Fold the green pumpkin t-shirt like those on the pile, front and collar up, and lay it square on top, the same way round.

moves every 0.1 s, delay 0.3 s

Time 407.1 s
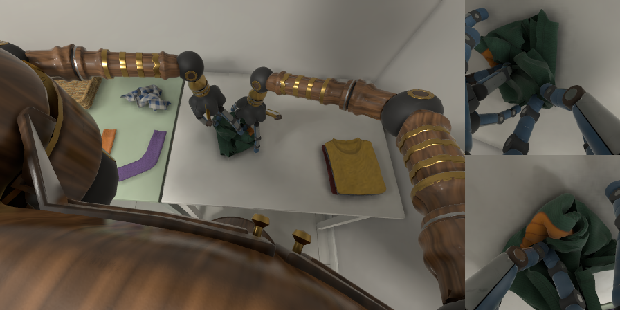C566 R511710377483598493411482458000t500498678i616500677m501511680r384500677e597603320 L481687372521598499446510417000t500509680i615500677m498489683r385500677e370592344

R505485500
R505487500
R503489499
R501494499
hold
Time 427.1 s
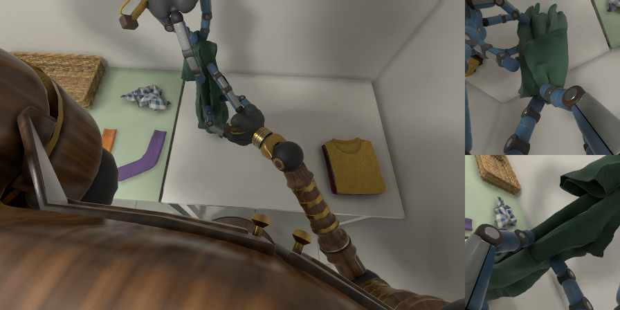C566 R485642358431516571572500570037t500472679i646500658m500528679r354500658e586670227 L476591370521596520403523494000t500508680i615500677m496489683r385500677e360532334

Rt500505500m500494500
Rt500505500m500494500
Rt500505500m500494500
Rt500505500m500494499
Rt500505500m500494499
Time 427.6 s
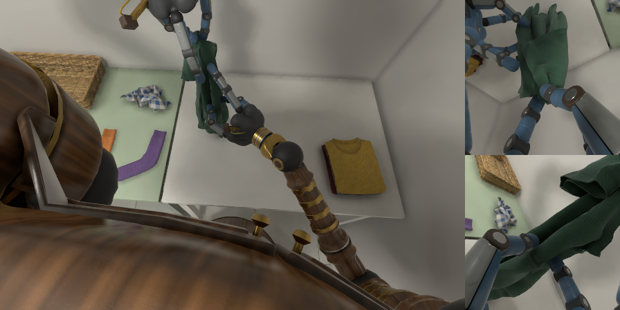C566 R485642358431516571572500570021t500480679i646500658m500521679r354500658e586670227 L476591370521596520403523494000t500508680i615500677m496489683r385500677e360532334

Rt500505500m500494500
Rt500505500m500495500
Rt500505500m500494500
Rt500505500m500493501
Rt500507500m500492501
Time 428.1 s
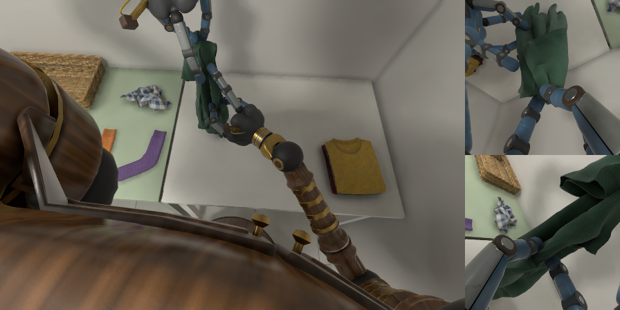C566 R485642358431516571572500570005t500488679i646500658m500512679r354500658e586670227 L476591370521596520403523494000t500508680i615500677m496489683r385500677e360532334

Rt500509499m500491498
Rt500514492i497500502m500479490r502500502
Rt500523484i492500506m500464479r506500505
Rt500530477i492500506m500453468r507500506
Rt500532478i492500506r508500506
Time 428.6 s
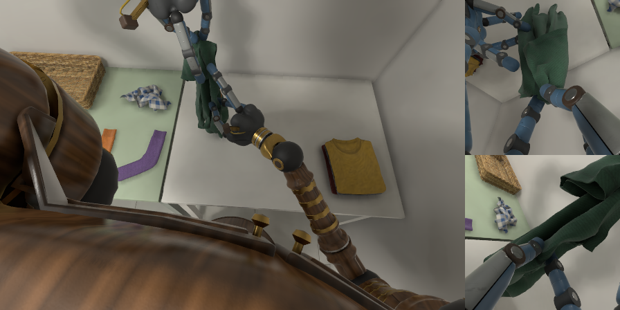C566 R485642358431516571572500570000t500491683i646500658m500510684r354500658e586670227 L476591370521596520403523494000t500508680i615500677m496489683r385500677e360532334

Ri492500506r508500506
Ri492500505m500458470r508500506
Ri492500505r508500505
Ri492500505r508500505
Ri493500504r508500505
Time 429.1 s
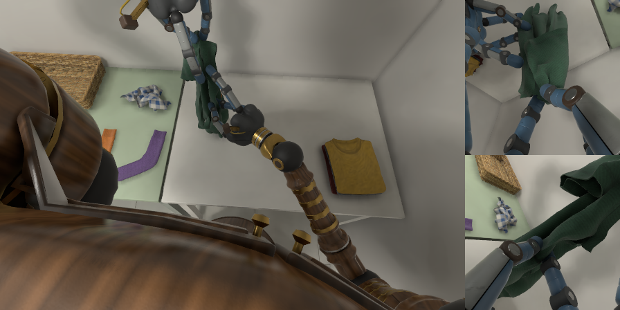C566 R485642358431516571572500570000t500488683i635500666m500506682r364500666e586670227 L476591370521596520403523494000t500508680i615500677m496489683r385500677e360532334

Ri493500504r508500505 B500497506
Ri493500504r506500503 B501492520
Ri494500503r503500501 B503485538
R502499498500500500500i494500503r502500501 L502498497 B504479552
R502499498r503500501 B504475560
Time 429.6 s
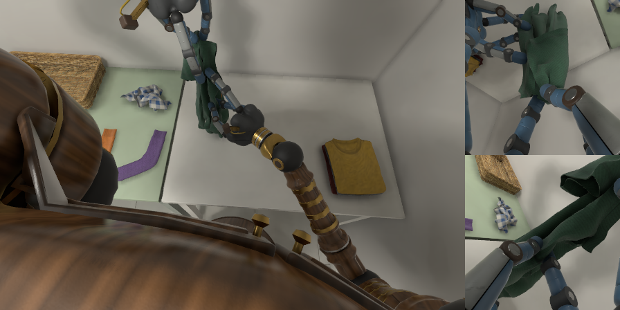C566 R485642358431516571572500570000t500488683i623500673m500506682r376500674e586670226 L476591370521596520403523494000t500508680i615500677m496489683r385500677e360532334

B504474563
Rr503500501 B504475560
Rr502500501 B503479551
B502485538
B501493521
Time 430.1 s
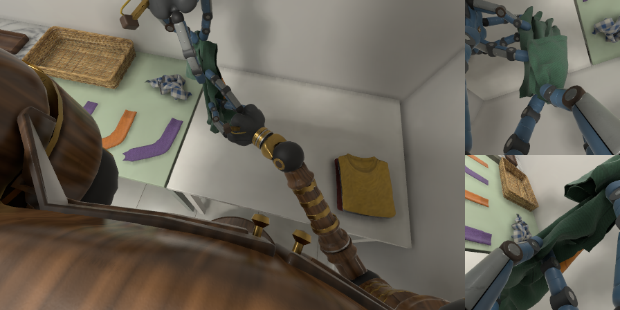C566 R485642358431516571572500570000t500488683i616500677m500506682r382500676e587670228 L476591370521596520403523494000t500508680i615500677m496489683r385500677e359531330

hold
hold
hold
hold
hold
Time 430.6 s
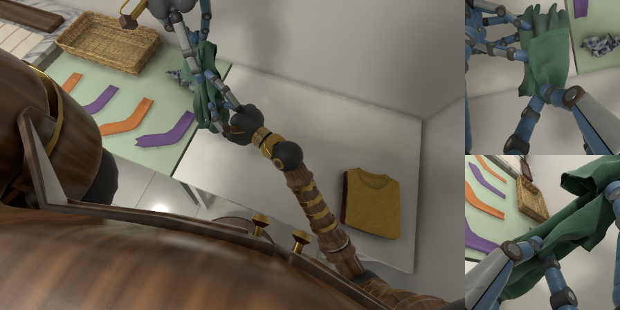C566 R485642358431516571572500570000t500488683i616500677m500506682r384500677e585670227 L475591371522596520403523494000t500508680i615500677m497489683r385500677e359532334

hold
hold
hold
hold
hold
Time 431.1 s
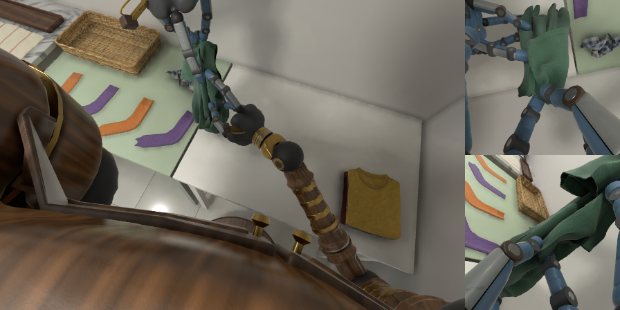C566 R485642358431516571572500570000t500488683i616500677m500506682r384500677e586670227 L476591370521596520403523494000t500508680i615500677m497489683r385500677e360531334

hold
R501498498 L501498498
R501493498e499494501 L501493498e500494501
R501485499e499486501 L501484498e500486501
R500478498e498480501 L501478498m503543468e500481501
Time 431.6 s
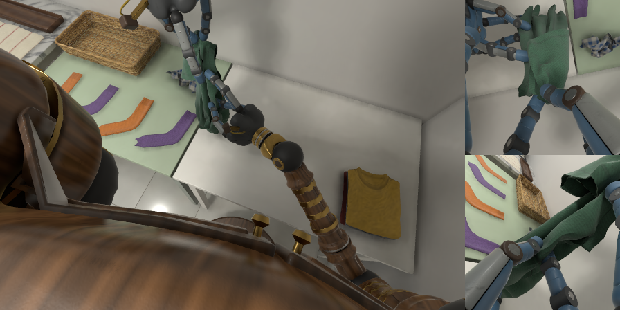C566 R485642358431516571572500570000t500488683i616500677m500506682r384500677e586670227 L476591370521596520403523494000t500508680i615500677m497489683r385500677e360532334

R500477498e498479501 L501477498e500480501
R501480498e499479500 L501480498e500480501
R501488499e500486500 L501487498e500487501
hold
hold
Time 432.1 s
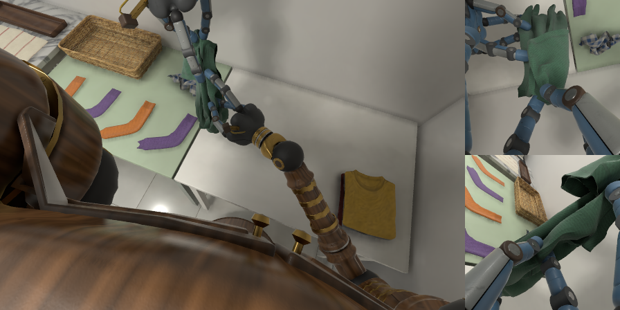C566 R485642358431516571572500570000t500488683i615500677m500506682r384500677e585670227 L476590370522596520403523494000t500508680i615500677m497489683r385500677e360531334

L500498499
hold
hold
hold
R501499498 L501499498
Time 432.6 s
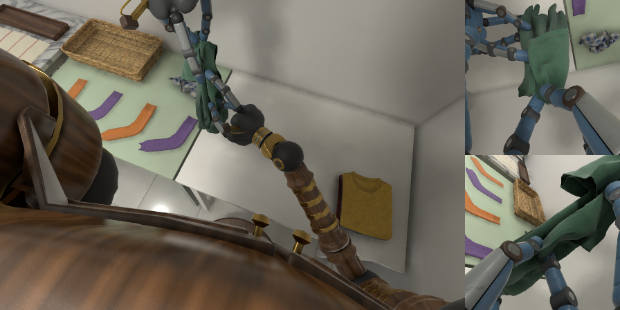C566 R485642358431516571572500570000t500488683i615500677m500506682r384500677e586670227 L476591370521596520403523494000t500508680i615500677m497489683r385500677e360531334

R503499498 L501499498499500500500
R511497495498497498500 L502500500495501497500
R519496493496494495500 L503501501491502495500
R522495493495492494500 L503503502493502497500
R522495494494492494500e505498510 L503503502497501500500
R522494494494492494500e500499511 L504502500498500502500
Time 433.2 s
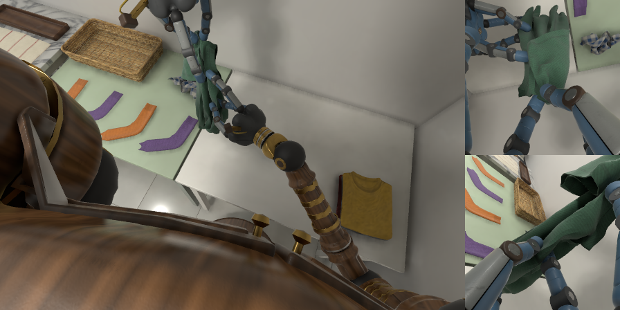C566 R487642358430517570571500571000t500488683i615500677m500506682r384500677e587670227 L476591371523596516403524494000t500508680i615500677m497489683r385500677e359533334

R521493494495492494500e498500515 L503501499
R521493496495492493500 L502501499499499501500
R520493497495492493500 L501502500498499501500
R519493498495492493500 L501502500498500502500
R518493499496492492500 L502502500499500502500
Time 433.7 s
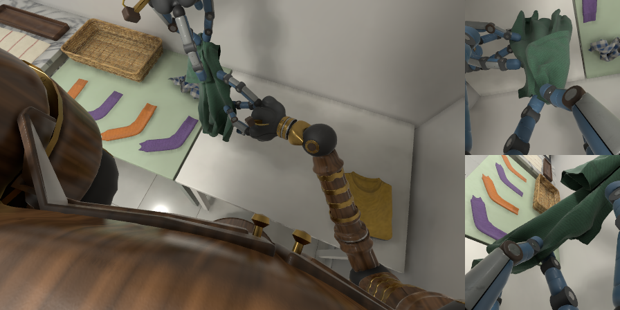C566 R498640354424532557560500580000t500488683i615500677m500506682r384500677e591668232 L477593372524597508403525493000t500508680i615500677m497489683r385500677e361536337

R518492500496491492500 L503502500499499501500
R517491500496491492500 L502502499499499501500
R515490501496491492500 L501502499498499502500
R513490502497491492500 L500502499
R513490503497491492500 L500502498499499502500
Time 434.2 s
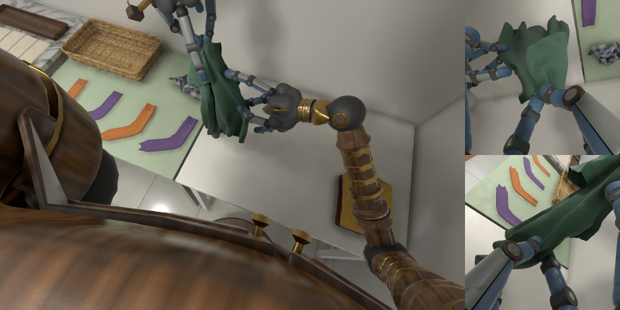C566 R508637354423548541547500588000t500488683i615500677m500506682r384500677e604661248 L478595372522597505403522491000t500508680i615500677m497489683r385500677e363536339

R514489504497491492500 L500501498498498502500
R514487506497490491500 L500501498498497502500
R515486508498490491500 L499502499498496502500e505494503
R515485509499489491500 L498502499498496502500
R515484510499489491500 L498502498498495503500
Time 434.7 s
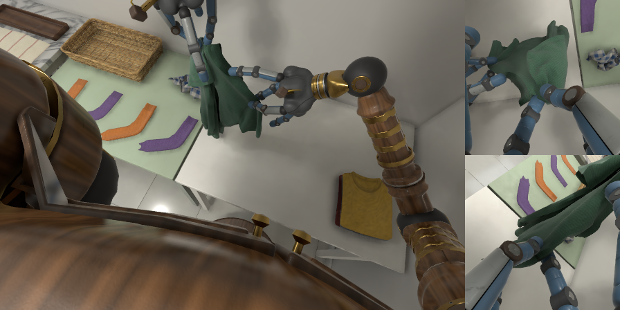C566 R516632355426562525531500595000t500488683i615500677m500506682r384500677e620644267 L478596372519598502402519489000t500508680i615500677m497489683r385500677e365535341

R514483511499490491500 L498502498499495503500
R514483512500490491500 L498502498499494503500
R513484513501489491500 L498502498498494503500
R512485513502489492500 L498502498498494503500
R512486514503490492500e501466523 L498502499499493503500
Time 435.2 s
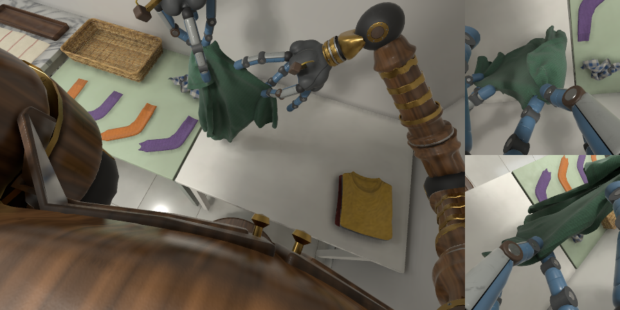C566 R523626360434574510514499599000t500488683i615500677m500506682r384500677e628624285 L476598372514599500403514480000t500508680i615500677m497489683r385500677e366532342

R511487513503490492500 L497502499499493503500
R509489512503490492500 L497501498498493503500
R507491513504491493500 L497501498498494503500
R505493513505491494500 L497502498499494503500
R503494513505491494500 L497502498499493503500e505493502
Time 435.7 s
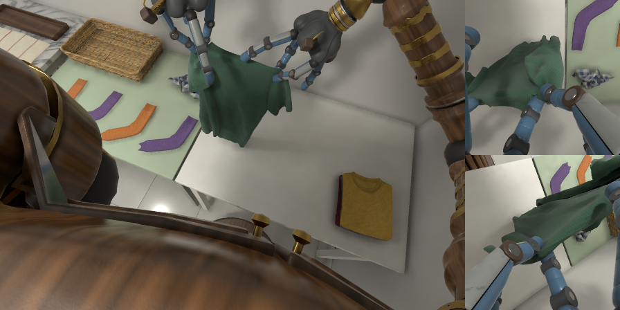C566 R530617368446584499491495599000t500488683i615500677m500506682r384500677e629605298 L474600372509600499406508467000t500508680i615500677m497489683r385500677e368529342

R501495514505491494500 L496501497499493503500
R498495516505491495500 L496501497499493503500
R496495517506492495500 L495502497499493503500
R494495517506492495500 L495502497499493503500
R492496517506492495500 L495502496499492503500e503500503
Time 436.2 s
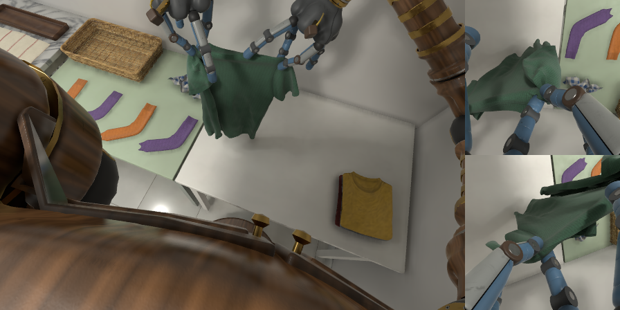C566 R532614376457590498473489596000t500488683i615500677m500506682r384500677e625594306 L472601372504600497411502455000t500508680i615500677m497489683r385500677e370525343

R491496518507492495500 L495502495499492503500e502506505
R490497518508492496500 L495502495499492504500e500508506
R489497518507492497500 L495501496500492504500e501508506
R489498518507493497500 L496501496500493504500e502504505
R488498518508493498500 L497501495499493503500e504498503
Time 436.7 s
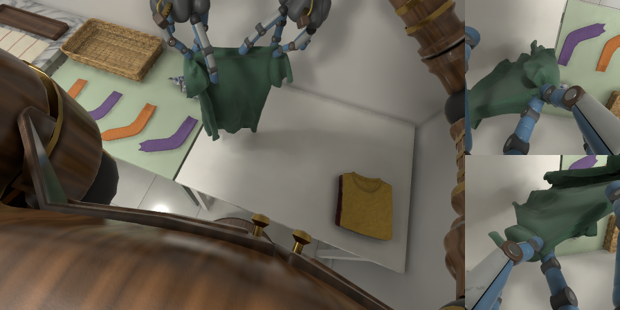C566 R528612386465594501456483588000t500488683i615500677m500506682r384500677e618586315 L470603371500600495418497443000t500508680i615500677m498489683r385500677e371525343

R488498516508492498500 L498501495499493503500
R488498515507492498500 L498501495500493503500
R487499515507493499500e487493508 L498501495500493503500e505501505
R487500515507493499500 L499500495500493503500e504507507
R487499515507493499500 L499500495500493504500e504510509
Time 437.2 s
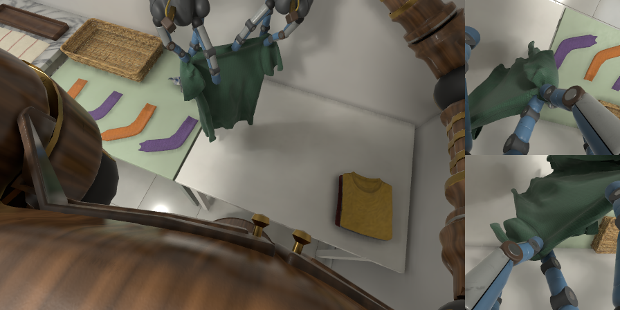C566 R521611397469595507442475578000t500488683i615500677m500506682r384500677e610581320 L468605370495600494428492432000t500508680i615500677m498489683r385500677e372525344

R485499515507493500500 L499501495500493504500e505509509
R484499515507492500500 L500501494500494503500
R484500515508492499500 L500500494500494503500
R483499514508493499500 L500499494501494503500
R482499514507494500500 L500500494501494503500
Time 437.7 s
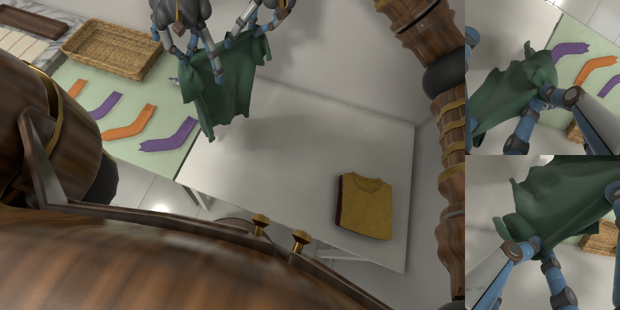C566 R513611406469594513431468565000t500488683i615500677m500506682r384500677e603578324 L467606368490599493438489422000t500508680i615500677m498489683r385500677e373527346

R481499515507494500500 L499500495500494503500
R480500516507493500500 L499500495500494503500
R479500516507493501500e482496506 L500500495501494503500
R479499515507493501500 L500500494501494503500
R478499515507493500500 L500499494500494503500e505502505
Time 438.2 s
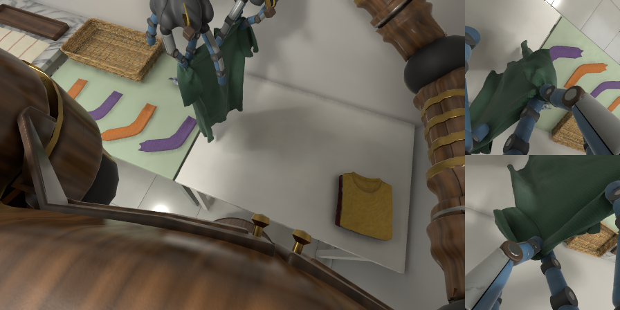C566 R502611415467593519422462550000t500488683i616500677m501506682r384500677e594577328 L466606367486599493449487415000t500508680i615500677m498489683r385500677e375524347

R480500513507494500500 L500499494500495502500e504508506
R488500508 L500499495500497501500e502508505
Le502504503
R503499501
hold
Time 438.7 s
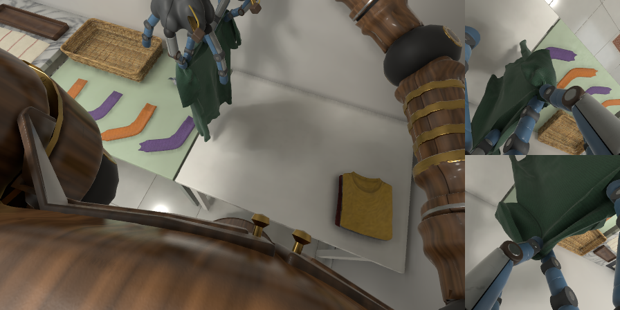C566 R490611423463590523416457534000t500488683i618500676m501506682r384500677e583574331 L466606366483598493460486410000t500508680i615500677m497488683r385500677e377523348

hold
hold
hold
hold
hold
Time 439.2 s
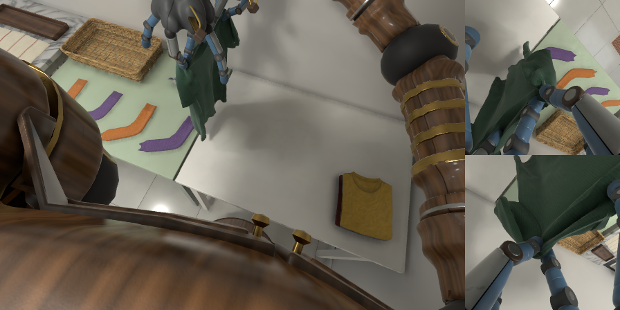C566 R489611423463590523416457533000t500488683i618500676m501506682r384500677e583574332 L466606366483598493461487409000t500507680i615500677m497488683r385500677e377524348

hold
hold
hold
hold
hold
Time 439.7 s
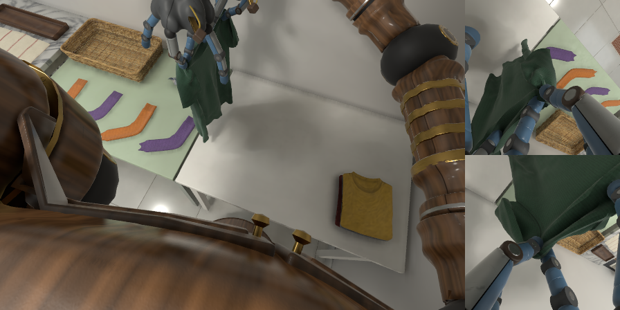C566 R489611423463590523416457533000t500488683i618500676m501506682r384500677e583574331 L466607366483598493461487409000t500507680i615500677m497488683r385500677e378524348

hold
hold
hold
hold
hold
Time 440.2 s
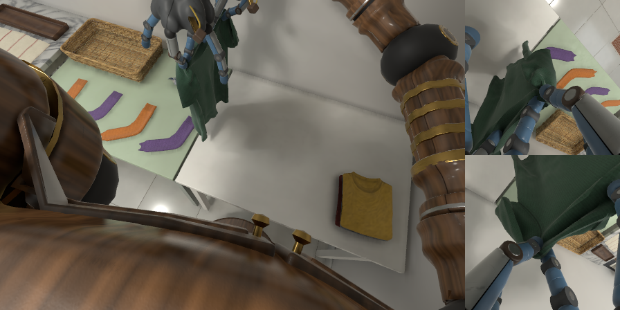C566 R489611423463590523416457533000t500488683i618500676m501506682r384500677e583574331 L466607366483598493461487409000t500507680i615500677m497488683r385500677e378524348

hold
hold
hold
hold
hold
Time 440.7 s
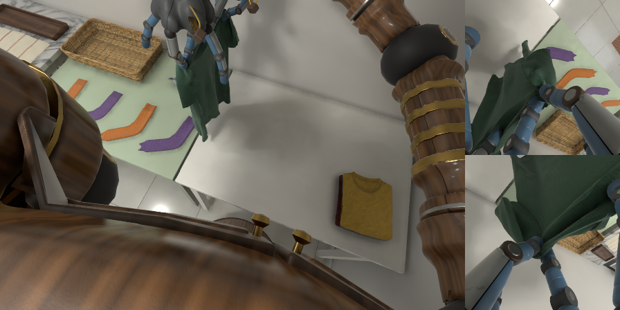C566 R489611423463590523416457533000t500488683i618500676m501506682r384500677e583574331 L466606366483598493461487409000t500507680i615500677m497488683r385500677e377524348

hold
hold
hold
hold
hold
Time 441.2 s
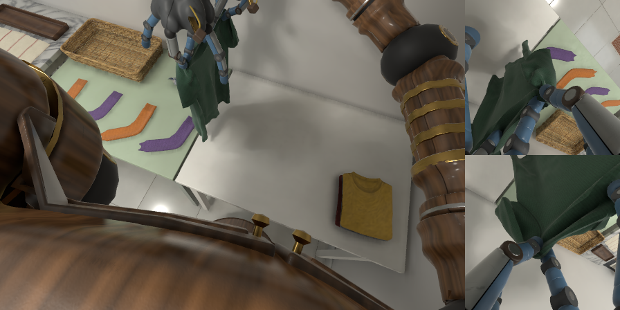C566 R489611423463590523416457533000t500488683i618500676m501506682r384500677e583574331 L466607366483598493461487409000t500507680i615500677m497488683r385500677e377524348

hold
hold
hold
hold
hold
hold
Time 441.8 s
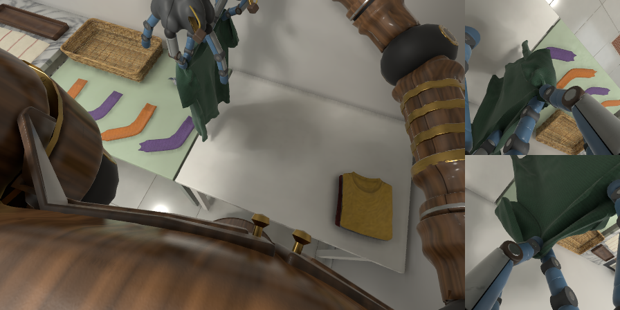C566 R489611423463590523416457533000t500488683i618500676m501506682r384500677e583574331 L466607366483598493461487409000t500507680i615500677m497488683r385500677e377524348

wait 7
R503505500501498501500 L501503497501501501500
R503509500500495502500 L503508498502501500500
R503512500500495502500 L504511498501501500500
R503512499500495501500 L503511497
R503512498500495500500 L503511496500501501500
R504512497500495500500 L504511496
R505513497500495500500 L506512495
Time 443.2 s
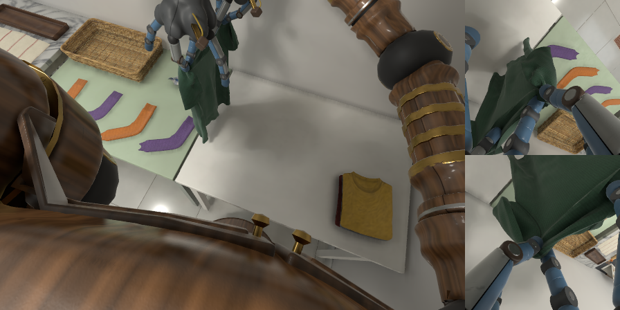C566 R489615423459589519415455528000t500488683i617500676m501506682r384500677e583577331 L467610367482598495460489409000t500507680i615500677m497488683r385500677e378525349

R508514497500495500500 L508513495500500501500
R511514496499494500500 L512513493
R516514494499494500500 L516513491e518505514
R520515492500494500500 L520514489500501501500
R523515491500494501500e512509496 L523514488
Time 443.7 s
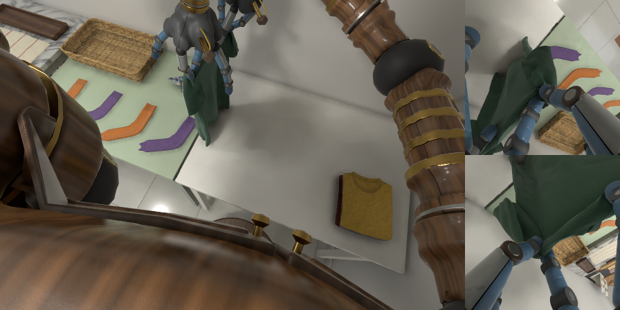C566 R491622421458590513412456519000t500488683i616500677m501506682r384500677e583581331 L470617366481598496460489409000t500507680i615500677m497488683r385500677e382528353

R524515491499495501500e513508495 L525515487
R523516491499496500500 L524516487500500500500
R522518490499497500500 L523517488
R522519490500498500500 L522518488
R523520491500498500500 L523520487
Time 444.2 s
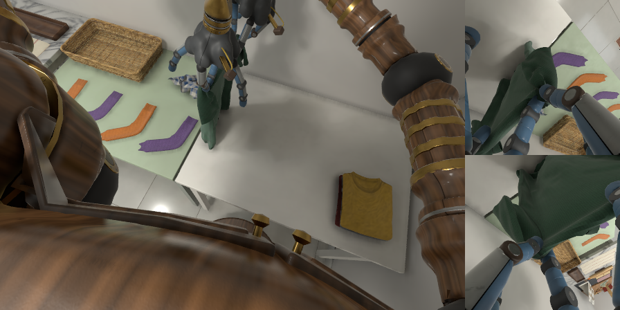C566 R501630417456589507411455510000t500488683i616500677m501506682r384500677e589586328 L480626362479598496460488409000t500507680i615500677m497488683r385500677e393531362

R524521490 L524521486
R524521490499499500500 L525521487e529517515
R525522490 L525522487e530515513
R525522490500499500500e514513489 L525523487
R526524489e514514489 L525523486
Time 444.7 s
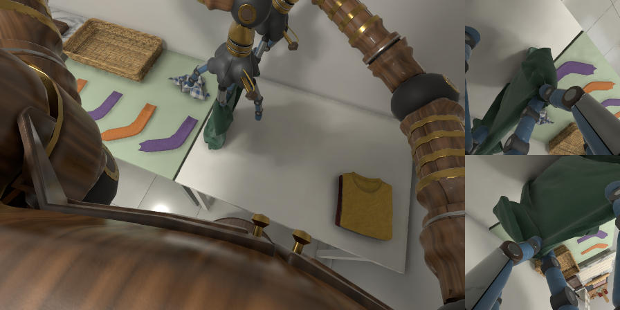C566 R513641413456590504411455507000t500488683i616500677m501506682r384500677e598594322 L493637357479598497460488409000t500507680i615500677m497488683r385500677e406539370

R526523490e514512488 L525523486
R524524489500500500500 L525524486
R524523490 L525524486
R525525490499500500500 L525525486
R525525490 L526526486
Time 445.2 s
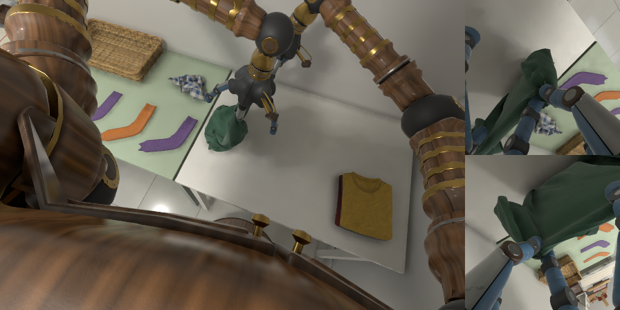C566 R525654408456590503411455506000t500488683i616500677m501506682r384500677e607602315 L505650351479598496460488409000t500507680i615500677m497488683r385500677e423547377

R525526490500500499500 L526526486
R526526490 L526527486
R525526489500500499500e509510488 L525527486e532522500
R525527489499500499500 L525527486e531521499
R525526490 L525527486e529522498
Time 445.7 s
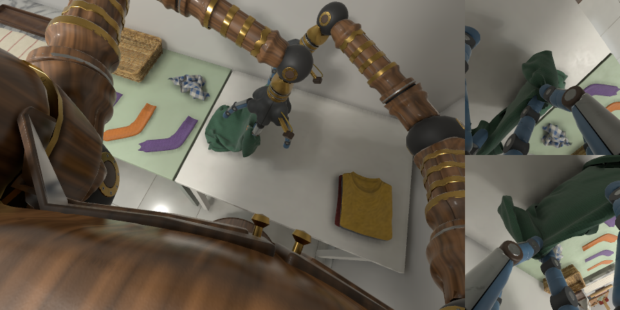C566 R538668403456590502410456506000t500488683i616500677m501506682r384500677e613610307 L519664346479598496460488409000t500507680i615500677m497488683r385500677e439560380

R523527490500500498500 L524528486e530524496
R523526491 L524527486e529523495
R523525491 L523526487e527523494
R523525491500501499500 L522527487e525523493
R522526491 L522527487e525522492
